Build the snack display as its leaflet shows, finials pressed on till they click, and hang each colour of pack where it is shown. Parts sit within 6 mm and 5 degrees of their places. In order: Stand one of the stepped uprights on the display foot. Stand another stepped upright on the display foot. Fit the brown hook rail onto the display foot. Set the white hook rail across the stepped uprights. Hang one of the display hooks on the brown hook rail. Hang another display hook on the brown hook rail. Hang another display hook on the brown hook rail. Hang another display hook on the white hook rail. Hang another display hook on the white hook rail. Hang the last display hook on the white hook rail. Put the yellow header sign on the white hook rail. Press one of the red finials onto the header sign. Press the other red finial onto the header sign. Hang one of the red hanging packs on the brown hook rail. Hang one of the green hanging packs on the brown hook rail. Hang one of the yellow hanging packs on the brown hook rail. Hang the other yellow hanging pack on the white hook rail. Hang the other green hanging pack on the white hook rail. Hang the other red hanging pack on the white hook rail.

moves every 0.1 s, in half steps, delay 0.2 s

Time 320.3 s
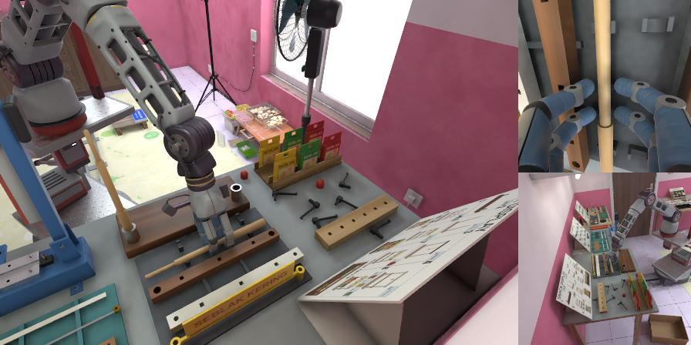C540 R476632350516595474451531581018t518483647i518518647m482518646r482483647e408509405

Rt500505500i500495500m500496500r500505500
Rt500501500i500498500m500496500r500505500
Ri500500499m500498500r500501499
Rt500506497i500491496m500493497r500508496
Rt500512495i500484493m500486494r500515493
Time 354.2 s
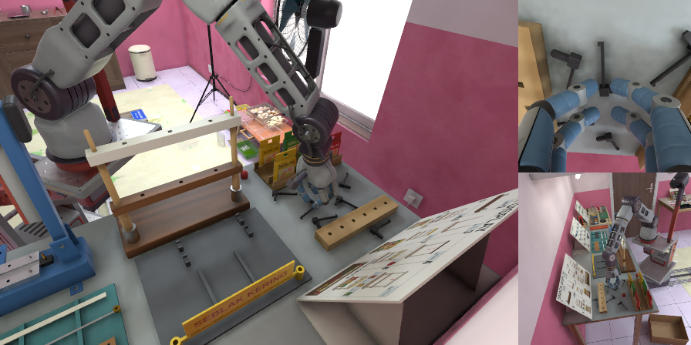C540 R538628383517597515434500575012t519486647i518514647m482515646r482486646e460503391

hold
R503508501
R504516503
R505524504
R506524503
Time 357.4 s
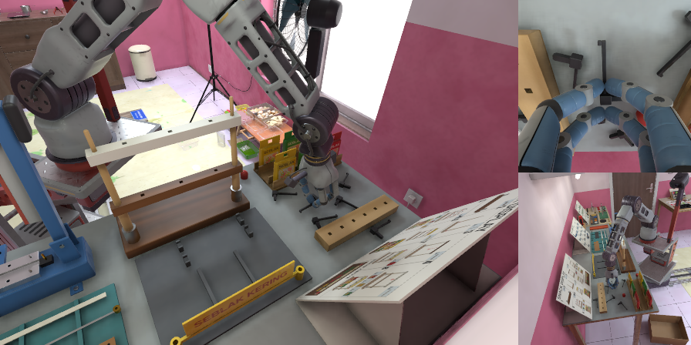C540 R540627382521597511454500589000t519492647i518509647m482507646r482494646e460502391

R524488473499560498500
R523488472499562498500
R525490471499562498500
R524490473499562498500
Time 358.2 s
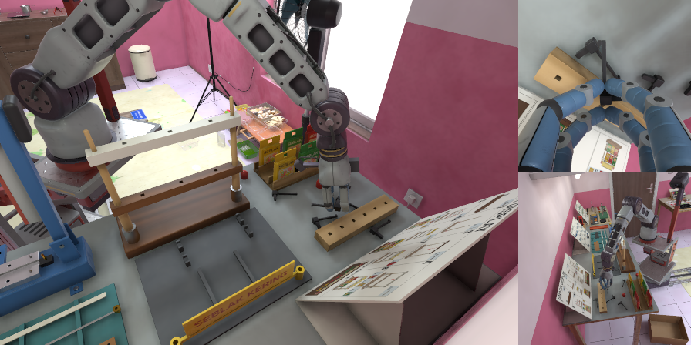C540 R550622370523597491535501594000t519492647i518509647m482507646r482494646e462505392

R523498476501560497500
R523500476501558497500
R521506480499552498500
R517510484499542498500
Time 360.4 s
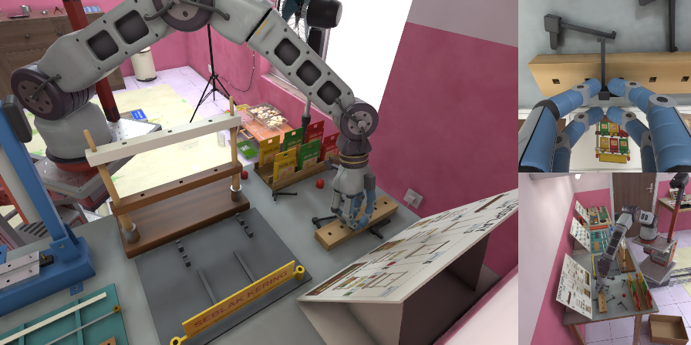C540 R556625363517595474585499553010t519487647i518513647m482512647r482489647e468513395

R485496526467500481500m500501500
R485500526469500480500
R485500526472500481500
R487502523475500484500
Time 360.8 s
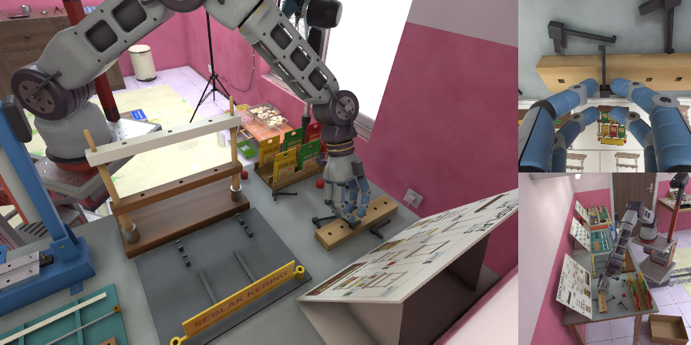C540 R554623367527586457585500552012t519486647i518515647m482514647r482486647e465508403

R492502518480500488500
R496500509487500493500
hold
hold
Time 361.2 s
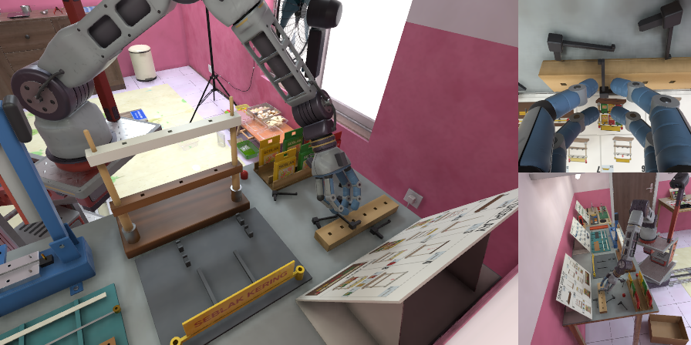C540 R552623371535575444585499552013t519486647i518515647m482514647r482486647e465507408

hold
R499512498500502500500
R499522498
R499530498499504498500
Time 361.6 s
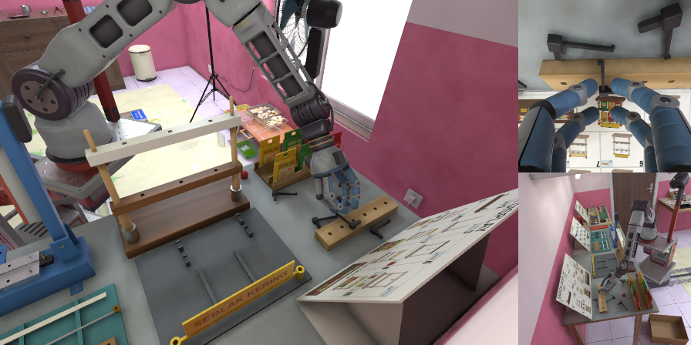C540 R552623371535574443585500552013t519486647i518515647m482514647r482486647e466508408

R497526499
R498518501
hold
hold
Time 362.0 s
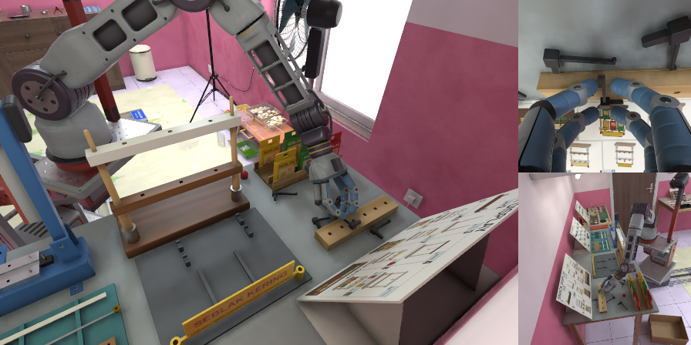C540 R551628371534574442586499550013t519486647i518515647m482514647r482486647e468511409

Rt500503500i500497500m500498500r500502500
Rt500506500i500494500m500495500r500505500
Rt500506500i500494500m500495500r500505500
Rt500506500i500494500m500495500r500505500
Rt500505500i500494500m500495500r500505500
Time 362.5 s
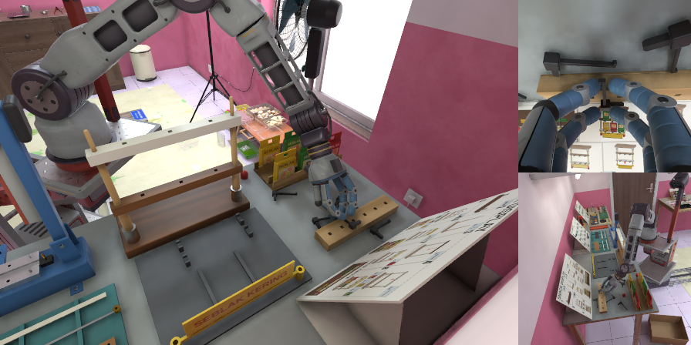C540 R551629371534574442586499550003t519491647i518510647m482511647r482489647e468511409

Rt500501499i500498499m500495500r500505500
Rt500504497i500493496m500496498r500504498
Rt500508496i500488494m500492496r500508496
Rt500511495i500486493m500490494r500510494
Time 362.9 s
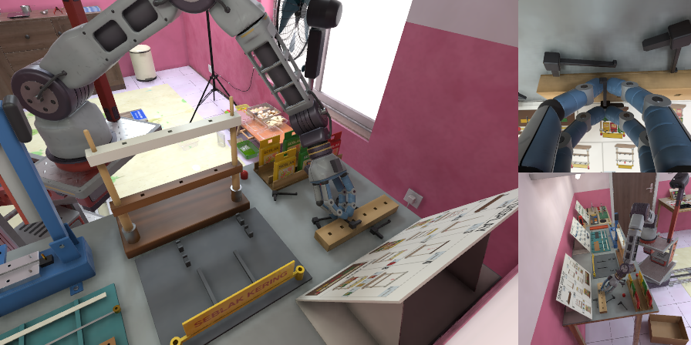C540 R551628371534574442586499550001t519492647i518509647m482507647r482493647e468511409

Rt500510496i500487494
R500492500
R498476501
R490454510499500503500
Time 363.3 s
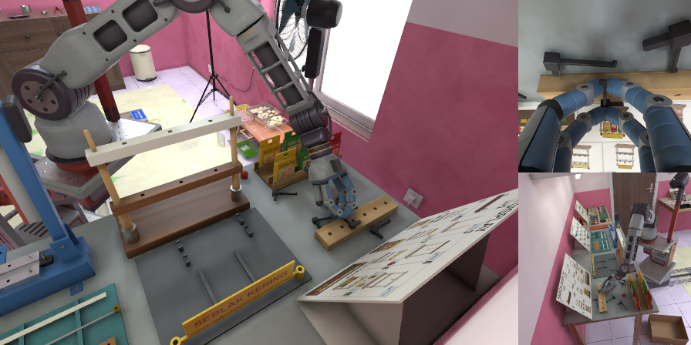C540 R551628371534574442586499550000t519493647i518508647m482506645r482494645e468511409

R477438521498502505500
R463424533494502510500
R448416546492502515500
R435412556487502523500
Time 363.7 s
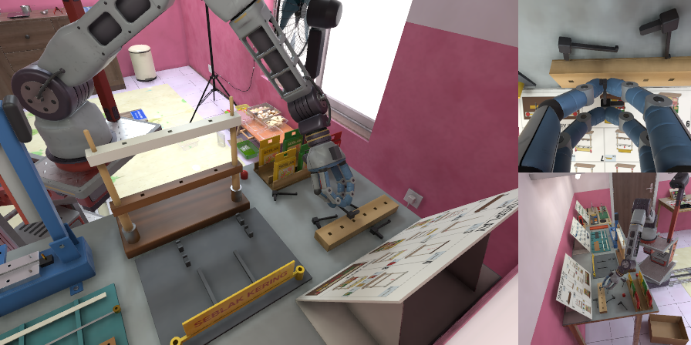C540 R547617374531574441587503550000t519493647i518508647m482506645r482494645e462502411

R422416562483502532500
R412428563481504540500
R400438563478504544500
R393448560475504547500
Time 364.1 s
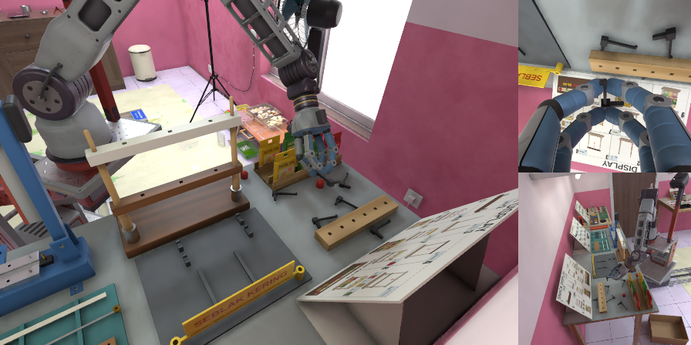C540 R532600386517572433584525548000t519493647i518508647m482506645r482494645e452491420

R388452558473506551500
R388456558472506554500
R386456559472506554500
R387458556473506551500
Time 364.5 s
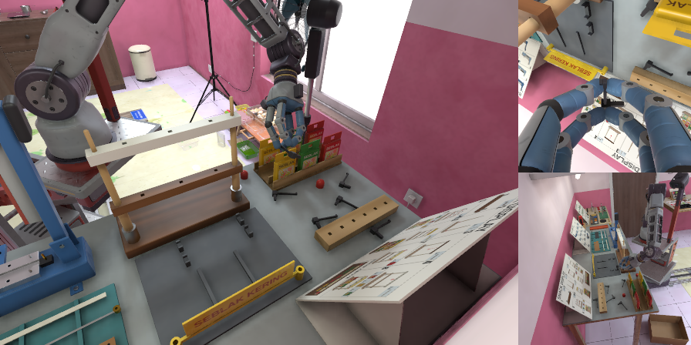C540 R509590397492561421571558539000t519493647i518508647m482506645r482494645e447488429

R385462548475506550500
R386470529476506545500
R388478503481504537500
R390490473484504529500
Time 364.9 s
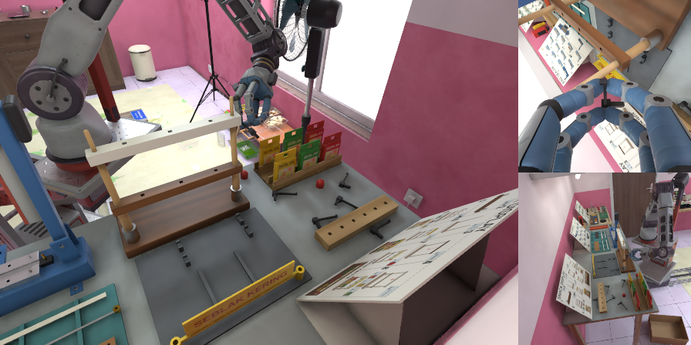C540 R486582407473542413548584525000t519493647i518508647m482506645r482494645e443487437

R393502444488504525500
R398516423489504522500
R401524413487502523500
R403530409486502528500
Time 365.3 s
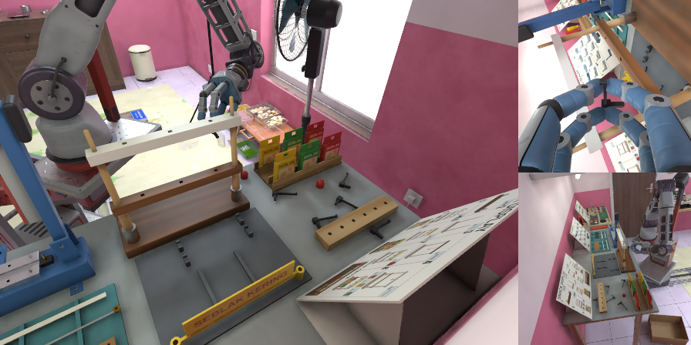C540 R464581397465528411533593517000t519493647i518508647m482506645r482494645e440484435

R404536406485504531500
R411538411485504531500
R423540421486502528500
R439538437489502522500
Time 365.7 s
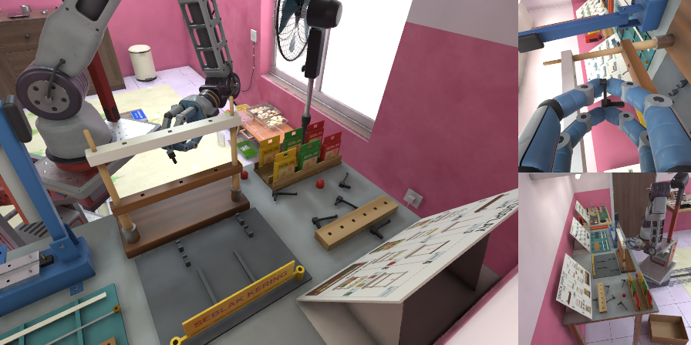C540 R445588379460511409514599506000t519493647i518508647m482506645r482494645e448489430

R457534457492502515500
R475524475496500509500
R490512490
hold
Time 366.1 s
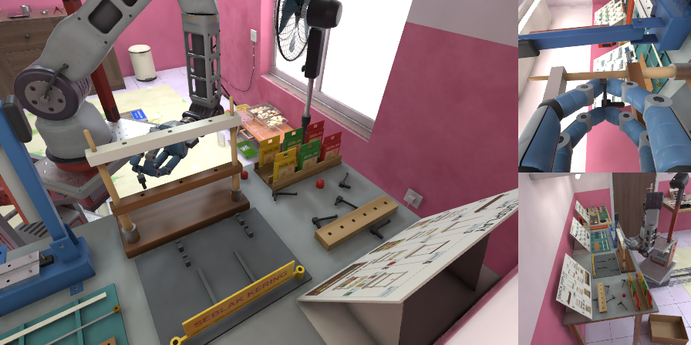C540 R435594369458500409502600499000t519493647i518508647m482506645r482494645e459499426

hold
hold
R500504500
R500508500502502499500
R498510501
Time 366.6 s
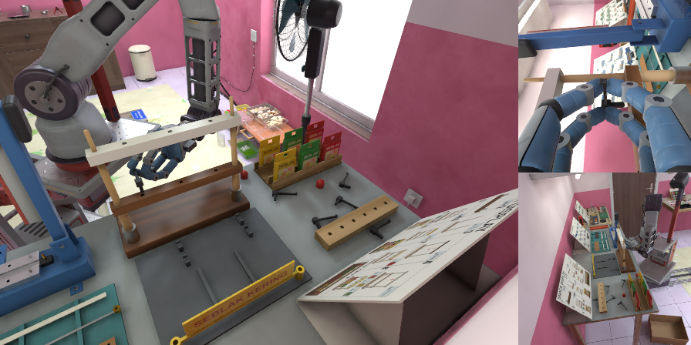C540 R435594369458500409501600500000t519493647i518508647m482506645r482494645e459500426

R498510501
R500510500
R500510500
hold
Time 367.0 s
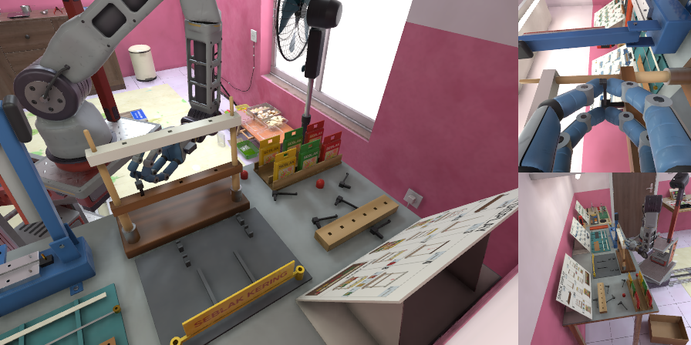C540 R435597369458501409502600500000t519493647i518508647m482506645r482494645e460502426

hold
hold
R500508500501498502500
R498516501502498504500t500507497i500490496m500493497r500507497
R499518503502498504500t500502499i500496499m500498499r500502499
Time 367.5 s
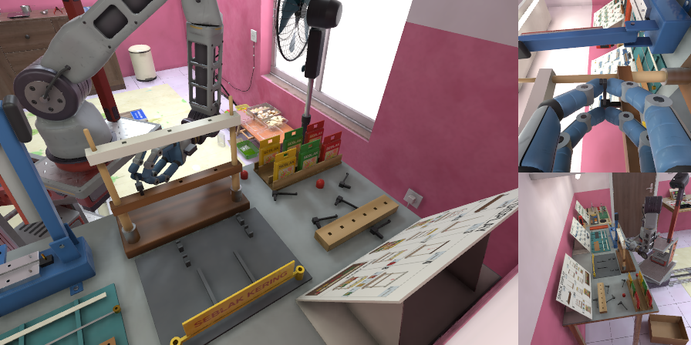C540 R435597369458501409502600500000t519493647i518508647m482506645r482494645e461503426

R501514502t500499500i500501500m500501500r500499500
R500508500
R500506500m500501500r500499500
R500504500t500500499i500501500
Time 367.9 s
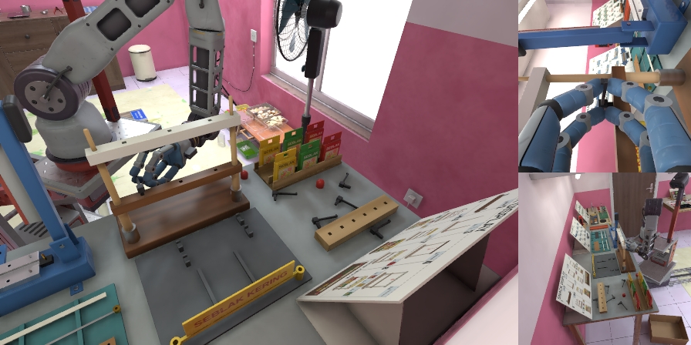C540 R435601369459501409500600501002t519491647i518509647m482507646r482493646e463506427

Rt500498500i500503500m500503500r500497500
R500502500t500494499i500506500m500506500r500494500
R502500504t500494499
R509498518502500499500t500495499m500505501r500495501
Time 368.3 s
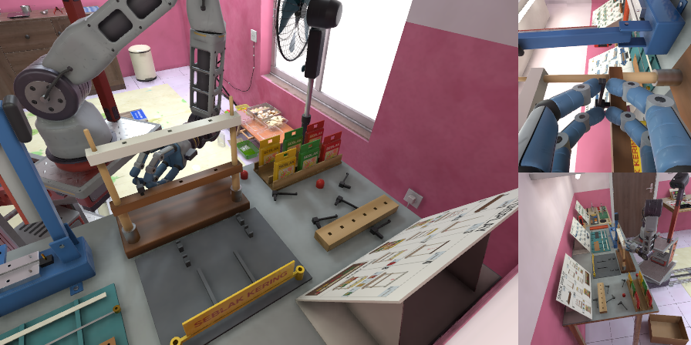C540 R435601369459501409500600501006t519489647i518511647m482509646r482491646e464506427

R521494534504502495500t500499500
R539486552509506488500
R555476561516512483500m500502500r500498500
R572464570524518473500
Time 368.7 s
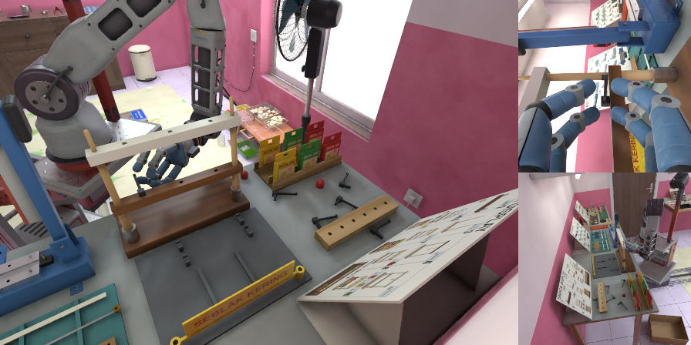C540 R437601374458504409502600503016t519483646i518515647m482514646r482486646e460503431

R584456575532522467500
R593448575536524460500
R598448572537526460500
R600458564539526459500
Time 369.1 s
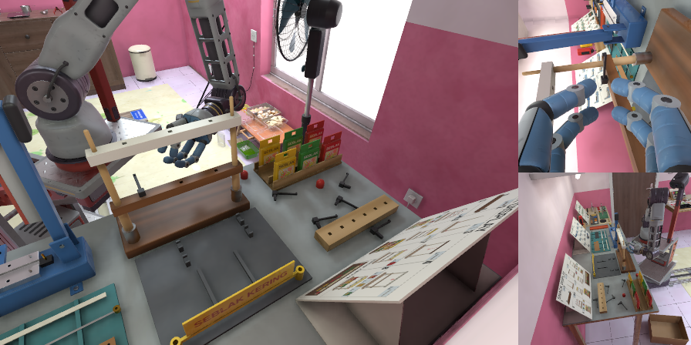C540 R452594389450529418523595520015t519484647i518515647m482516646r482484646e446487430

R605474552539526459500
R611494533536524462500
R618512516533522464500
R618532496532520467500
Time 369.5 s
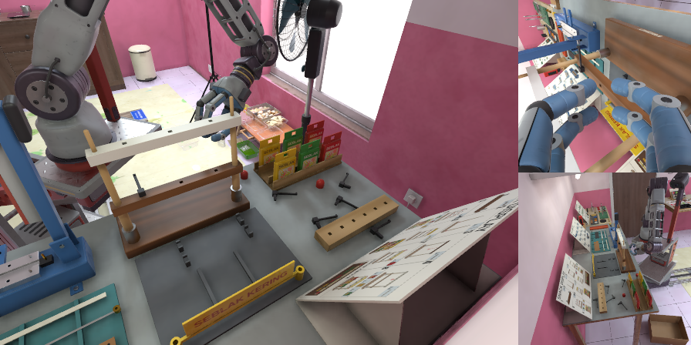C540 R473587402451562439553577536015t519484647i518515647m482516646r482484646e439481425

R617544476530520468500
R611554456529520469500
R605556441529520469500
R598558429530520468500
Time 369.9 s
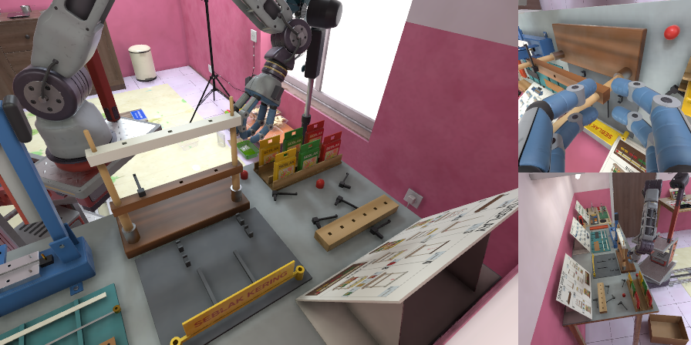C540 R496594401460583461573554541015t519484647i518515647m482516646r482484646e447486417

R596560421530520468500
R594560418529520466500
R591562419529520466500
R580562425527518470500
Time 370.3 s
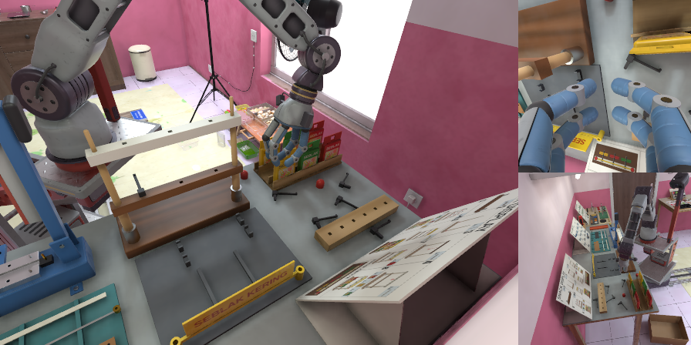C540 R517605388476596484588529539015t519484647i518515647m482516646r482484646e455494403

R569568434524514473500
R550568450516510480500
R535568463511508487500
R518562479
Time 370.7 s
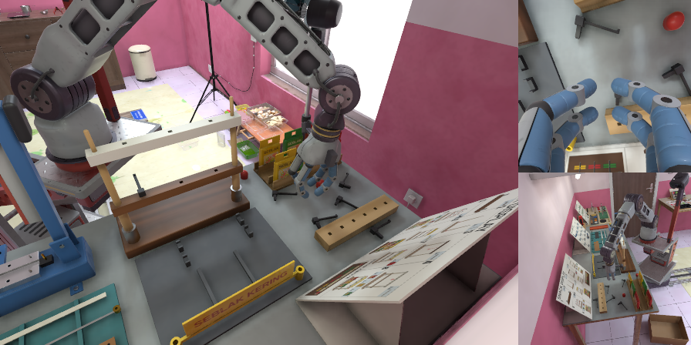C540 R533617375494600503595504531015t519484647i518515647m482516646r482484646e461504390

R506552486503502496500
R500530496
hold
hold
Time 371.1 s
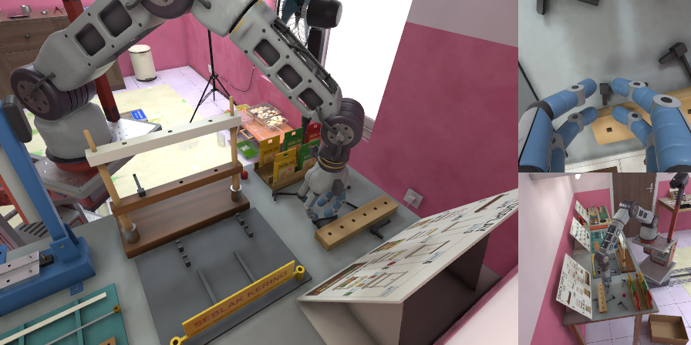C540 R537628371498600507596499529015t519484647i518515647m482516646r482484646e464510387

hold
R498510501
R498518501
R499528503
R501528502
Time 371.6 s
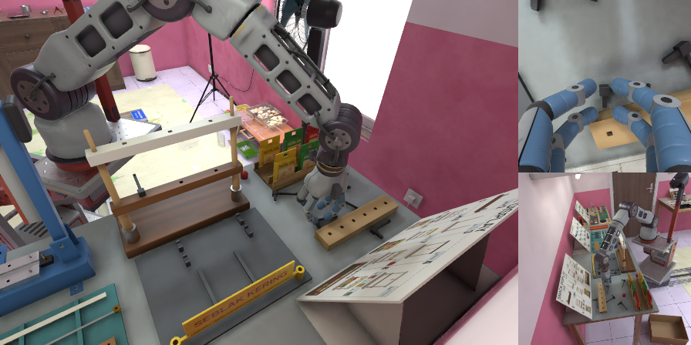C540 R537629371499600507596499529015t519484647i518515647m482516646r482484646e465511387

R501528502
R498522501
R498514501
hold
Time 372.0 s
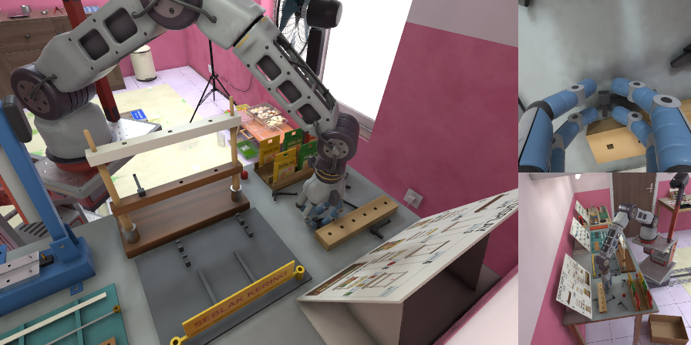C540 R537635371499600507596499529015t519484647i518515647m482516646r482484646e466514386

Rt500504500i500495499m500497500r500503500
Rt500505500i500494499m500496500r500504500
Rt500505500i500494500
Rt500505500i500495500m500496500r500504500
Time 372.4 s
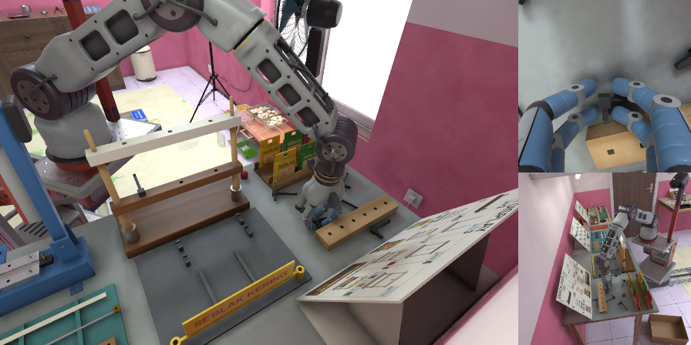C540 R537635371499600507596499529011t519486647i518513647m482515646r482485646e466514387

Rt500505500i500495500m500496500r500504500
Rt500505500i500495500
Rt500504500i500496500m500496501r500504501
Rr500501501
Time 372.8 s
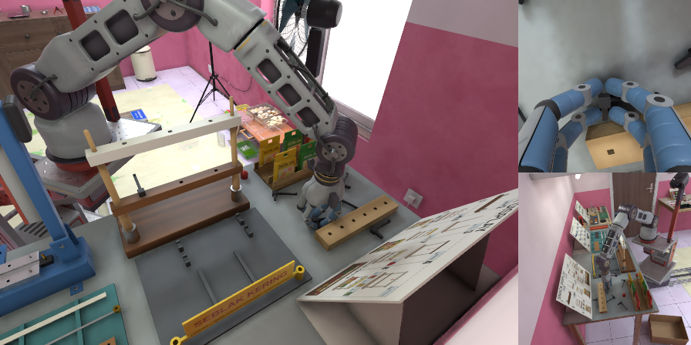C540 R537635371499600507596499529000t519492647i518507647m482511646r482489646e466514387

Rt500503498i500495497m500497498r500503498
Rt500504498i500493497m500496498r500504498
Rt500505498i500492497m500494498r500506498
hold
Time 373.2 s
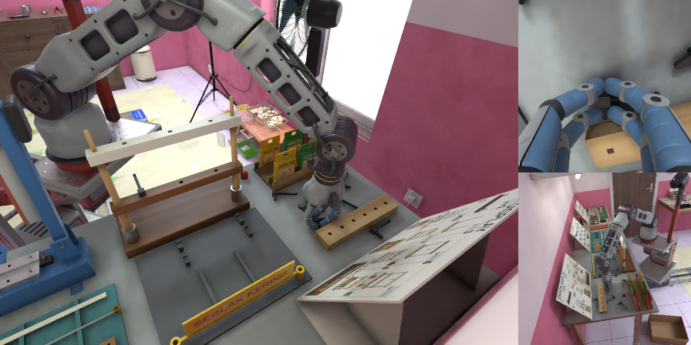C540 R537635371499600507596499529000t519494647i518506647m482510646r482490646e466514387

hold
R500490500501498502500t500505498m500495498
R501478497501496502500i500493497
R503468494500488500500t500504498
R504468491498480501500i500494497
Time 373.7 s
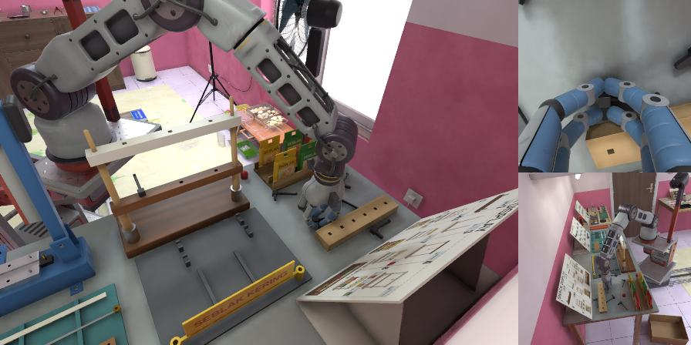C540 R537634371498600507595500530000t519494647i518506647m482510647r482490647e466513387

R508472489498466501500
R511476487496456502500
R512484484496448502500
R513490482497444504500
